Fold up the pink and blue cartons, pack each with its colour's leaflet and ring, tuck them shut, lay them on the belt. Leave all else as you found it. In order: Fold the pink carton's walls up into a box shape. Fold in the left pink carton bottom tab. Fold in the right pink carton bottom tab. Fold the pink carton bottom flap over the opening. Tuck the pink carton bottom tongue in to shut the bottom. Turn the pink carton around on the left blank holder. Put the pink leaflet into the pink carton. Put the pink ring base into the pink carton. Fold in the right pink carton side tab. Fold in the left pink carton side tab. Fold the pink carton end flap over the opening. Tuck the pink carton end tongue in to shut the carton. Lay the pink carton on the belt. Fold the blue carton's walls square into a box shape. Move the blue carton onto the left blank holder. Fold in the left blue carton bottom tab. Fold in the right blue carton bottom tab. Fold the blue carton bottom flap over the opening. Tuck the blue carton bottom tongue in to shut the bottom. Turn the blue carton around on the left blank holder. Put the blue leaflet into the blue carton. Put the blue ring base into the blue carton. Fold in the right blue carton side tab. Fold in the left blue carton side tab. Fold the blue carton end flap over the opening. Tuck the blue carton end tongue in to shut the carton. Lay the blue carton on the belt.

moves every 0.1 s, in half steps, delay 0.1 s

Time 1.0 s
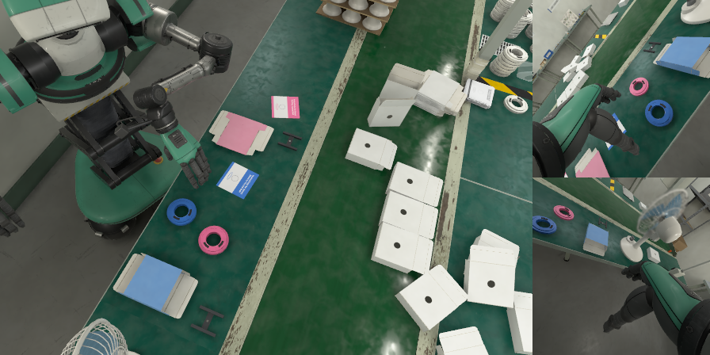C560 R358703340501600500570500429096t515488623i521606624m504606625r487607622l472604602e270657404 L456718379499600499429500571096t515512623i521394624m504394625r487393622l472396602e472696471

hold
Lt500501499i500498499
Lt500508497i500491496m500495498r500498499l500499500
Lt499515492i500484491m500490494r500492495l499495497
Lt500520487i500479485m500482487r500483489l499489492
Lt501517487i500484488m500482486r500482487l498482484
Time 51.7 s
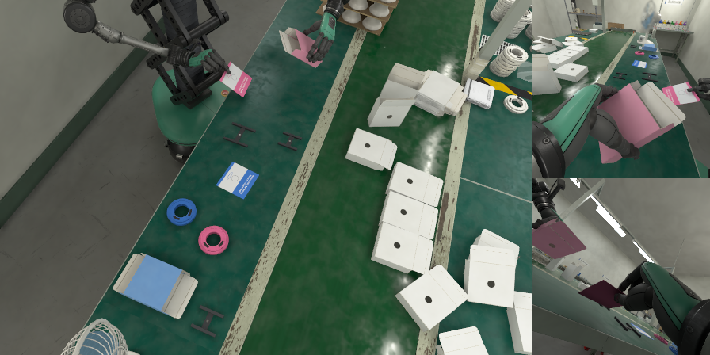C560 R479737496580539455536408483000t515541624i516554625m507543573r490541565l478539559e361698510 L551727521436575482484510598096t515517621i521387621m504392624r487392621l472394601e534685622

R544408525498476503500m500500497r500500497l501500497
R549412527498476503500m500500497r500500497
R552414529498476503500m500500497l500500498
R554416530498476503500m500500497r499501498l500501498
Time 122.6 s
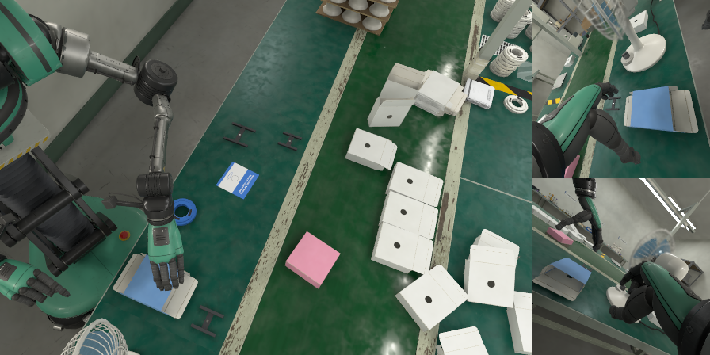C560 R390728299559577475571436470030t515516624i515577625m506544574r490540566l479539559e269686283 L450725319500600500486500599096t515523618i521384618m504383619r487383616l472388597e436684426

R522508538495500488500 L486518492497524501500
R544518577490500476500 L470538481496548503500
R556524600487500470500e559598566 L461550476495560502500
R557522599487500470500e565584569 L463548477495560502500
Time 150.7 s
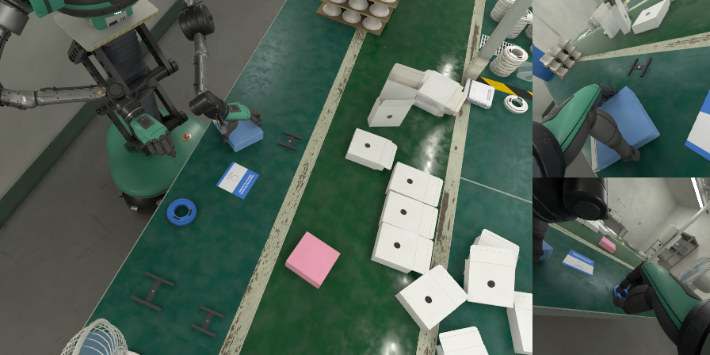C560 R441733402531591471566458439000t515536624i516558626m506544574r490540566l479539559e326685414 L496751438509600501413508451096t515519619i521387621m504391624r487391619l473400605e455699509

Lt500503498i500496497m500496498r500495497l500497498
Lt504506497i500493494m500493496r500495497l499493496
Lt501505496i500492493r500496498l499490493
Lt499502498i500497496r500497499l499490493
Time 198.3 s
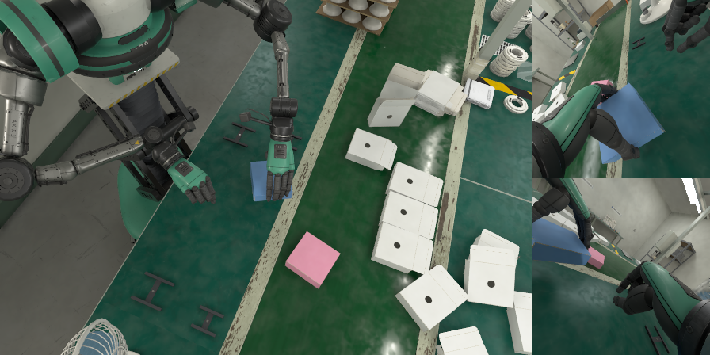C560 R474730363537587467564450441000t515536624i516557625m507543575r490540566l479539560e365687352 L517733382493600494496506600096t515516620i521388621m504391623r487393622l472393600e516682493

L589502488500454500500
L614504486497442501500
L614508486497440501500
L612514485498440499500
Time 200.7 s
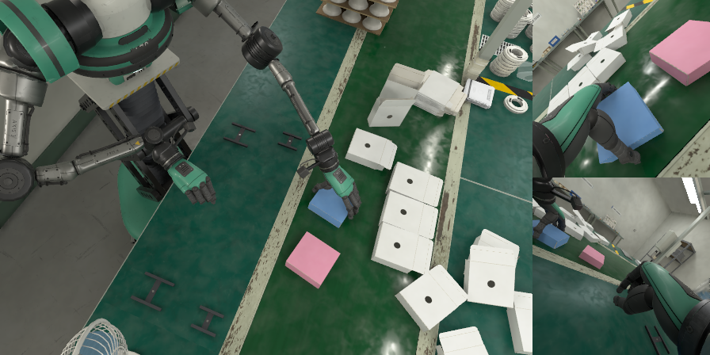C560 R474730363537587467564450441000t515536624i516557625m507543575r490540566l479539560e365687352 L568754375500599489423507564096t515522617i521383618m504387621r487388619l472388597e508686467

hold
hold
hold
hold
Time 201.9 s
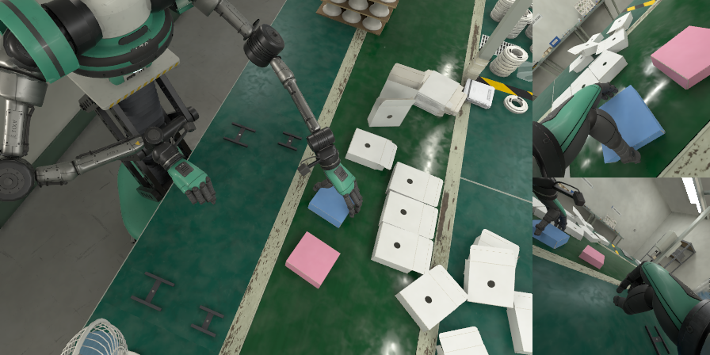C560 R474730363537587467564450441000t515536624i516557625m507543575r490540566l479539560e365687352 L568749375500599489424507564096t515522618i521383618m504384620r487383616l472389597e509685468

L471408516505534498500t500501499
L449418526505540498500
L429436536507542499500
L415456542507544499500
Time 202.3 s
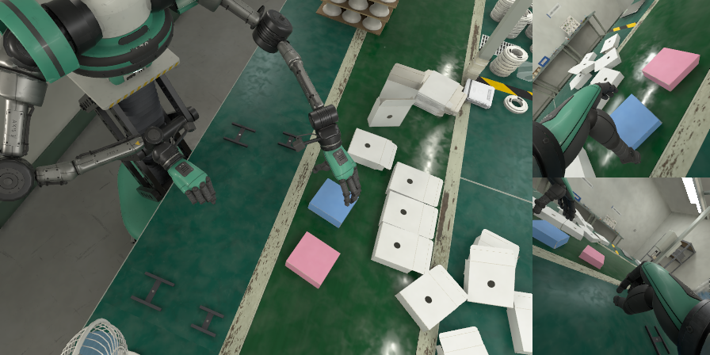C560 R474730363537587467564450441000t515536624i516557625m507543575r490540566l479539560e365687352 L560731379499600492440506580096t515523617i521384617m504384620r487383616l473389597e515681479

L408470545507544499500e513488571
L405482547507542499500e507488568
L405490547507542499500e504488562
L408494545504540500500
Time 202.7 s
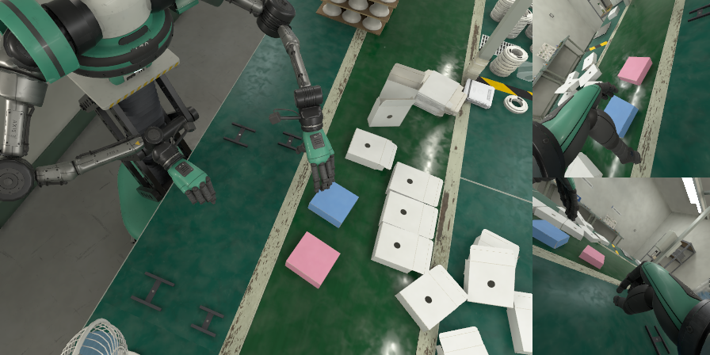C560 R474730363537587467564450442000t515536624i516557625m507543575r490540566l479539560e365687352 L542725388500600497466503594096t515523617i521384617m504384620r487383616l473389597e518678494

L420500540504536500500
L450500524503524502500
L475502511
L494502503502502501500
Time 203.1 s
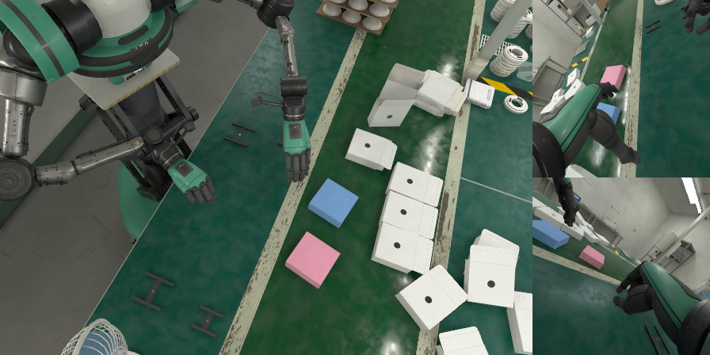C560 R473730363537587466564450442000t515536624i516557625m507543575r490540566l479539560e365687352 L529725395500600500487500599096t515523617i521384617m504384620r487383616l473389597e518677503

hold
hold
Rt500498500i499502500
Rt500493500i499507500
Rt500488500i499512500
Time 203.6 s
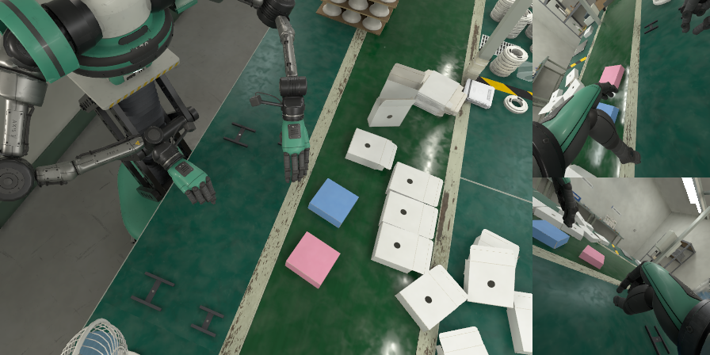C560 R474730363537587467564450442000t515535624i516558625m507543575r490540566l479539560e365687352 L528725395500600500487500599096t515523617i521384617m504384620r487383616l472389597e518677503

Rt500484500i499516500
hold
Ri500506500
hold
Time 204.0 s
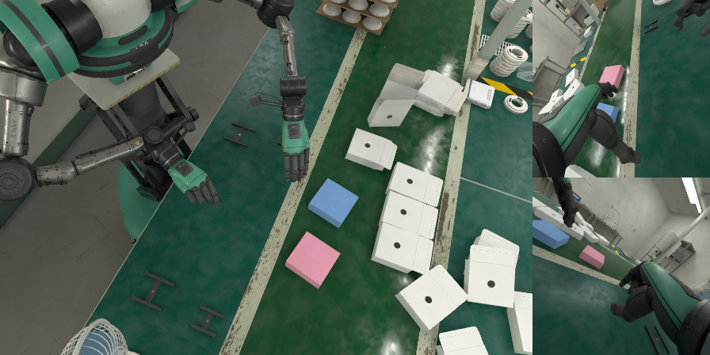C560 R474730363537587467564450441024t515520624i515574625m507543575r490540566l479539560e365687352 L528725395500600500487500599096t515523617i521384617m504384620r487383616l472389597e518677503

hold
hold
hold
hold
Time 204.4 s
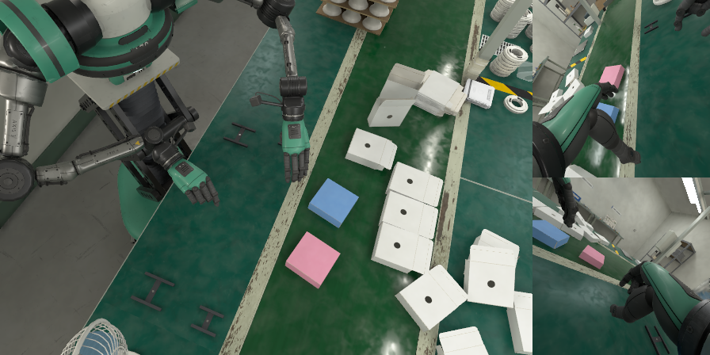C560 R474730363537587467564450441026t515518624i515575625m507543575r490540566l479539560e365687352 L528725395500600500487500599096t515523617i521384617m504384620r487383616l472388597e518677503

hold
hold
hold
hold
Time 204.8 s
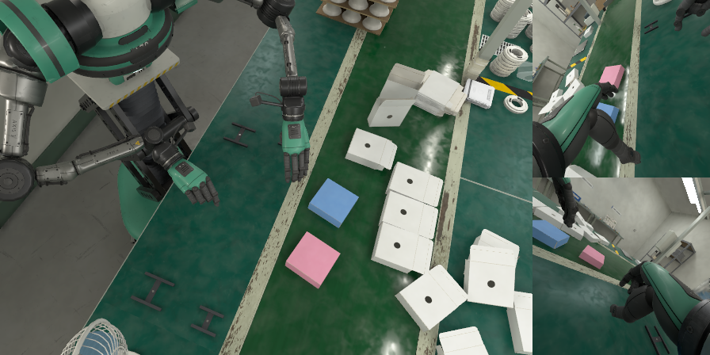C560 R474730363537587467564450442026t515518624i515575625m507543575r490540566l479539560e365687352 L528725395500600500487500599096t515523617i521384617m504384620r487383616l472388597e518677503

done
